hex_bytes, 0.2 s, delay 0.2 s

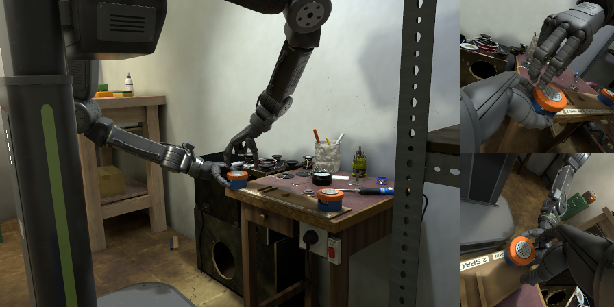R 27 230 1014, 1 100 3, -97 0 26, 67, tips 13 1 105, 20 80 106, 5 80 105, -8 34 55, -18 33 49. L 7 283 1008, 62 43 -65, -72 1 -69, 32, tips 14 -7 104, 12 -66 105, 5 -38 53, -9 -36 47, -18 -35 43. Base. Camera 858, -1 19 98, 100 4 0

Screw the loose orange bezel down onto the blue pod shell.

8148258007F88075221BF800800800800800800800800800800800800800800800800800800800800800C8F800800800800800800800800800800800800800800800800800800
